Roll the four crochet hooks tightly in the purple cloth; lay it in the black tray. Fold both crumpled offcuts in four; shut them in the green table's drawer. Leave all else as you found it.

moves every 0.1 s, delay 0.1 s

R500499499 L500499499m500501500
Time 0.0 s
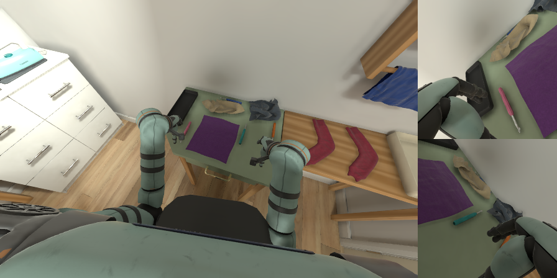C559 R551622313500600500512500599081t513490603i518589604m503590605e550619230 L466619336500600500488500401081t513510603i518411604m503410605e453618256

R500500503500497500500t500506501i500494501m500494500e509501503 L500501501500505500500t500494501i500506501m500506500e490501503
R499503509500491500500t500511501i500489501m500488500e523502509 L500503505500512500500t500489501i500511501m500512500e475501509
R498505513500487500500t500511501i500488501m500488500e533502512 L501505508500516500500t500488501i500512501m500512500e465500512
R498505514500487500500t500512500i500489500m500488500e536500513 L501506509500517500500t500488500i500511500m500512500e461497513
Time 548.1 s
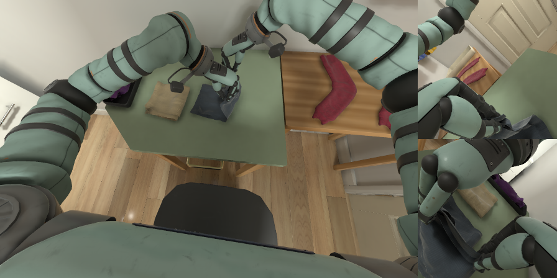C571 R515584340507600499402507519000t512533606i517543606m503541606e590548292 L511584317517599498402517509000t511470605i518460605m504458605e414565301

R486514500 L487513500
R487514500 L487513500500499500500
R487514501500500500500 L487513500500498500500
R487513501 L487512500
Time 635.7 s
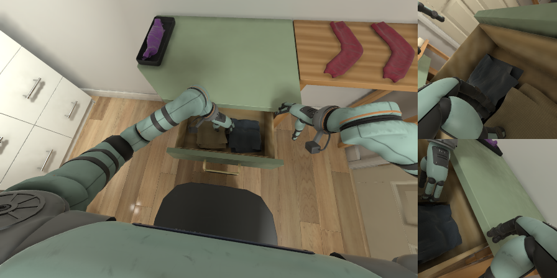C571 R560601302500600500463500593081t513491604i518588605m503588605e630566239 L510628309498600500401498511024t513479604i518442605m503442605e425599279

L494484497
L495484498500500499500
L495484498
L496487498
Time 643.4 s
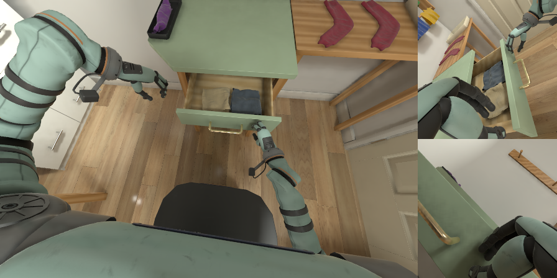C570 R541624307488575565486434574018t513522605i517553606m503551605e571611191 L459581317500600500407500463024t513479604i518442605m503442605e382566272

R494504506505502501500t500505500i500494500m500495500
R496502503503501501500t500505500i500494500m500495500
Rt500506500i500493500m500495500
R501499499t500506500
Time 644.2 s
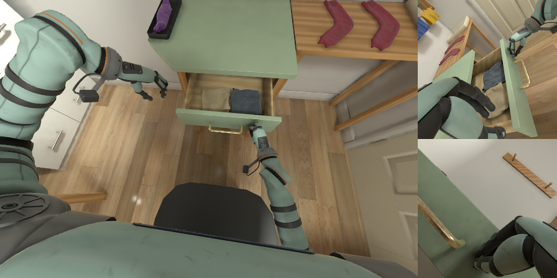C570 R539625309489571570489429570000t513533605i517543606m503542605e564611191 L459581317500600500407500463024t513479604i518442605m503442605e382566272

Rt501515494i499489496m500495498
Rt500506498i500495498m500499500
Rt501503499i500497499
Rt501502499
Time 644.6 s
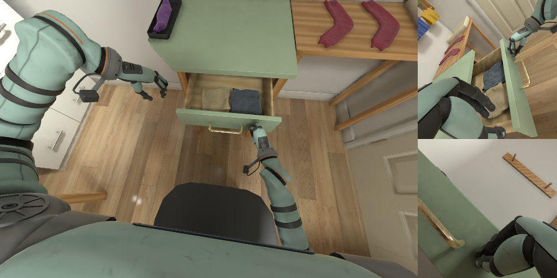C570 R539625309489571570489429570000t512535604i517541605m503540605e564611191 L459581317500600500407500463024t513479604i518442605m503442605e382566272

Ri500499500
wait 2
R501499502502500500500
R502500507503500501500
R502500510503500501500
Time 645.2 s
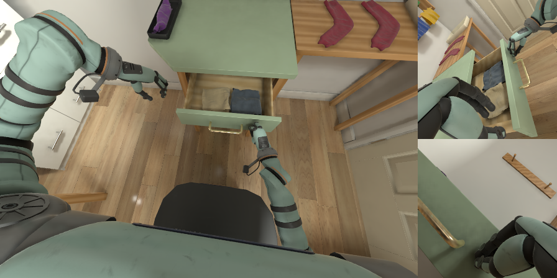C570 R539625310489570571489429569000t512534604i518542605m503540605e564611192 L459581317500600500407500463024t513479604i518442605m503442605e382566272

R502501510503500501500
R503502514503501501500m500504502
R503503517503501500500
R503503518503500500500
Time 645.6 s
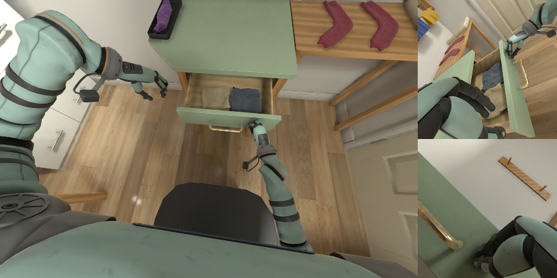C570 R540626315489566574490425565000t513533604i518542605m504536603e563613196 L459581317500600500407500463024t513479604i518442605m503442605e382566273

R503502518503500501500
R503502518503501501500i500498499
R503502518503501500500
R503502518503501500500
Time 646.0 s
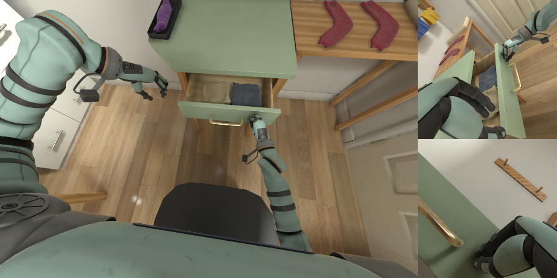C570 R540626321489562578491422561000t513533604i518541605m504536603e562614202 L459581317500600500407500463024t513479604i518442605m503442605e382566273

R503502518503501501500
R503502518503501501500
R503502518503501501500
R503502519503500501500
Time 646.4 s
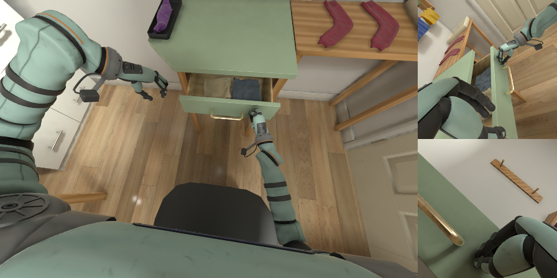C570 R541627328490558581493418557000t513533604i518541605m504537603e560616208 L459581317500600500407500463024t513479604i518442605m503442605e382566273

R503502518503500500500
R503502518502501500500
R502502518502501501500
R502502517502501501500
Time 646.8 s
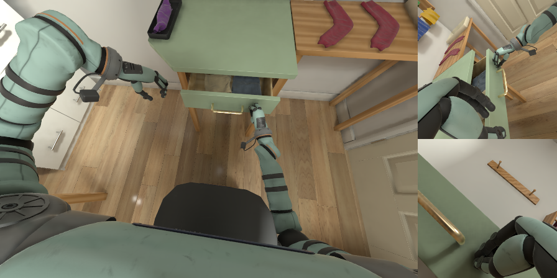C570 R542627335490554584493416553000t513533604i518541605m504538603e559616215 L459581317500600500407500463024t513479604i518442605m503442605e382566273

R502502517503501500500
R503502518503501500500
R503502518502501500500e502500520
R503502517502501500500e504499520
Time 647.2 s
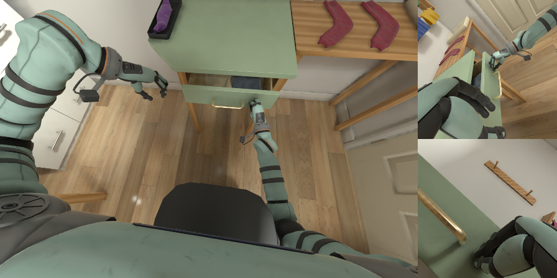C570 R543628342491549587495413549000t513533604i518541605m504538603e557616221 L459581317500600500407500463024t513479604i518442605m503442605e382566273

R503501517502501501500e503499520
R503501518503501501500e501498520
R503502518503501500500t500503498e501498521
R503501517502501500500i500501500e503497521
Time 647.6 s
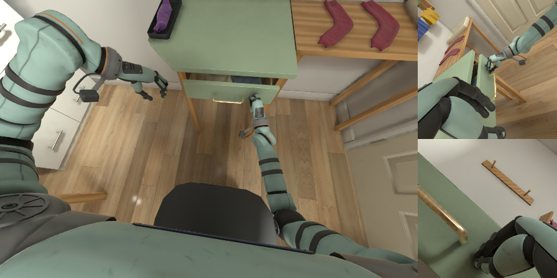C570 R543628349492546589496411546000t513533604i518540605m504538603e558616229 L459581317500600500407500463024t513479604i518442605m503442605e382566273

R503501517502501500500e503496521
R503501518503501500500e501496522
R503502517503501501500e500496522
R502501512e500496516
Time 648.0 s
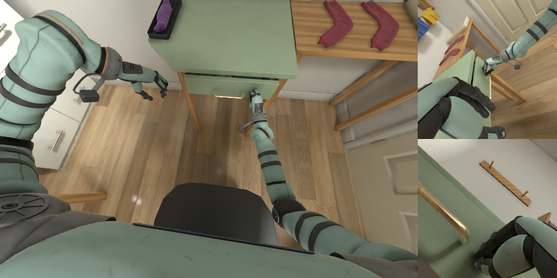C570 R544629355493542591497409542000t512533604i518540604m504538603e558615236 L459581317500600500407500463024t513479604i518442605m503442605e382566273

Re500497509
R501500503
hold
hold
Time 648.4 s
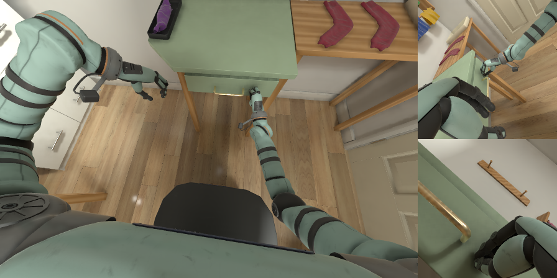C570 R544629358494540591497409540000t512533604i518540604m504538603e558614239 L459581317500600500407500463024t513479604i518442605m503442605e382566272

R501501505
R502501509501500500500
R502502511
R502502511
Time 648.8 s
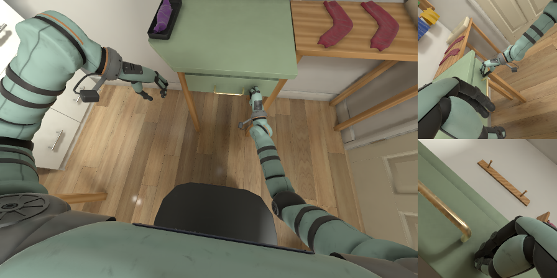C570 R544629359494540592497408540000t512533604i518540604m504538603e558614241 L459581317500600500407500463024t513479604i518442605m503442605e382566273

R502502511500500500500
R502502511
R502502510
R502501509500500500500
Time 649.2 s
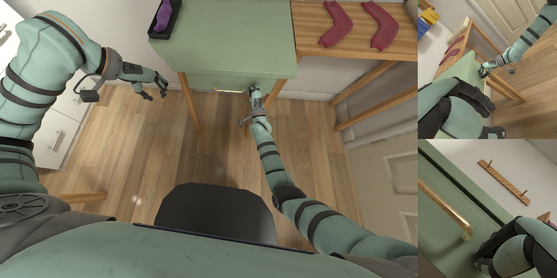C570 R545630363494539592497408539000t512533604i518540604m504538603e559612246 L459581317500600500407500463024t513479604i518442605m503442605e382566273

R502501508t500503499i501501501
R502501508
R502500508
R501500507
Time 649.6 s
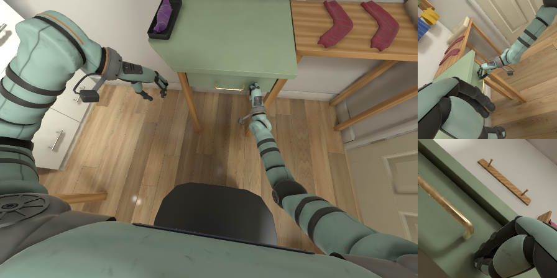C570 R545631366494539592497408539000t512533604i518540605m504538604e559611249 L459581317500600500407500463024t513479604i518442605m503442605e382566273

R502501507
Rt500503499
hold
Ri501504501
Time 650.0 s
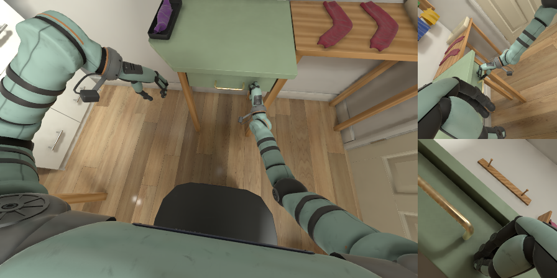C570 R545630367493539592497408539000t512531604i518538604m504537603e559611250 L459581317500600500407500463024t513479604i518442605m503442605e383566273

R501501505 Lt500502500i500498500m500498500
R501501496t499495501i502512504m499512505 L501499500t500508500i500493500m500493500
R501501483499500500500t499475502i503530505m499533506 L501499499t500513500i500488500m500487500
R500499473499500500500t499461500i501545500m499547502 L500498497t500517500i500484500m500484500
R500497468499500500500t500462497m500536499 L500497495t500518500i500482500m500482500
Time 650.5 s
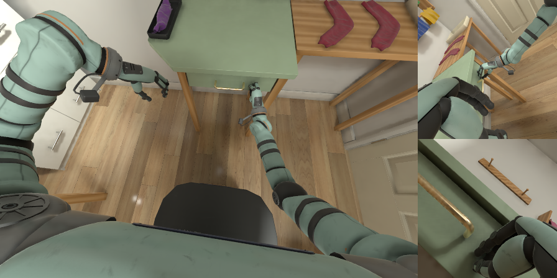C571 R545631363494540592497408540013t511525605i520551608m503549607e559612245 L459581316500600500407500463037t513485604i518436605m503435605e382566271

R503494468498500500500t501476496i498525495 Lt500518499i500485500m500482500
R507492470496500500500i498514496m501510497 L501499497t500515499i500486499m500486500
R509492471495500500500t501497499 L501499498
R509492471496500500500m500504499 L500499498
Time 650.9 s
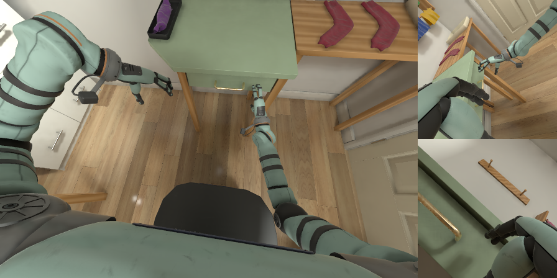C570 R547629350494544590497410544081t512489603i519585606m503586606e560616230 L459581316500600500407500463079t513506604i518415605m503414606e382566271

R509491470496500500500i500503499
R510491470495500500500 L500498497
R509491471495500500500t500501501i500501500
R509491471495500499500 L501498498
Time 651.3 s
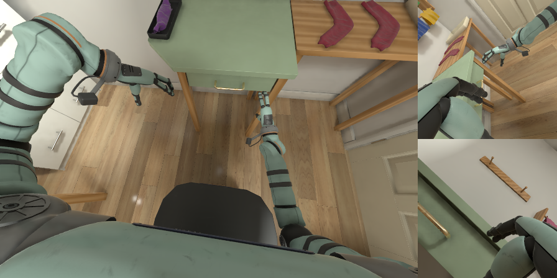C570 R551626337494551586497414551081t512488603i518589604m503590605e562616215 L459581315500600500407500463081t513511603i518411604m503411606e381566271

R510491470495500500500 L501499498
R510491471495500500500 L500499497
R509491471495500500500
R508491471496500500500 L500498498
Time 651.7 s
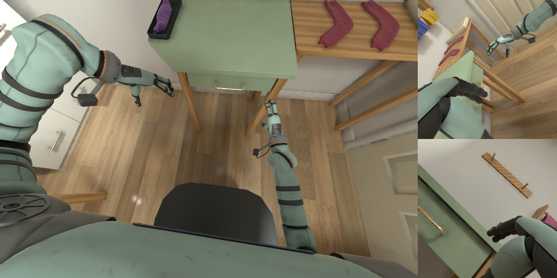C570 R555623324495558581496418558081t512489603i518589604m503590605e565614202 L459581314500600500407500463081t513511603i518411604m503411606e381566271

R506494480497500500500
hold
hold
hold
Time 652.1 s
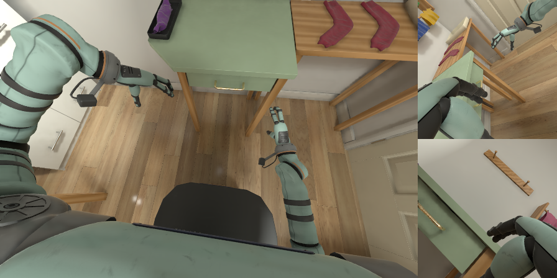C570 R557621316495562578496421562081t512489603i518589604m503590605e568612194 L458581314500600500407500463081t513511603i518411604m503411606e381566271

hold
L501498498
hold
L501499498
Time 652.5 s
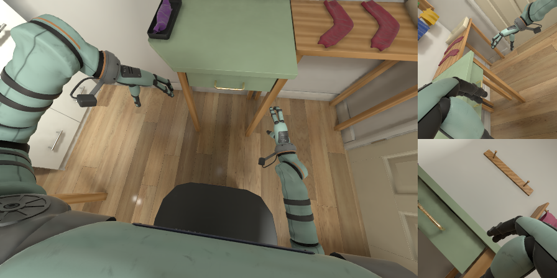C570 R557621316495562579496421562081t512489603i518589604m503590605e568612194 L459581314500600500407500463081t513511603i518411604m503411606e381566270

hold
hold
hold
hold
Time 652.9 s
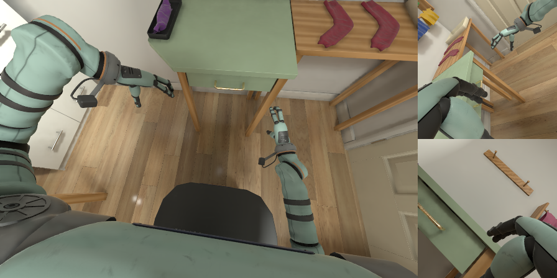C570 R557621316495562579496421562081t512489603i518589604m503590605e568612194 L459581314500600500407500463081t513511603i518411604m503411606e381566270

hold
hold
hold
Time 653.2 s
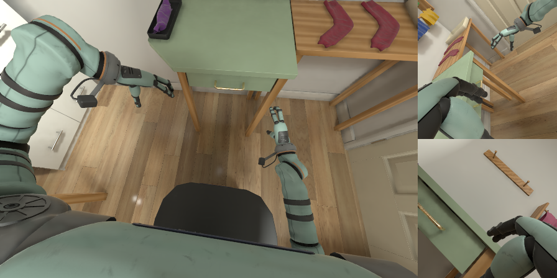C570 R557621316495562579496421562081t512489603i518589604m503590605e568612194 L459581314500600500407500463081t513511603i518411604m503411606e381566270

hold
hold
hold
hold
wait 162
done
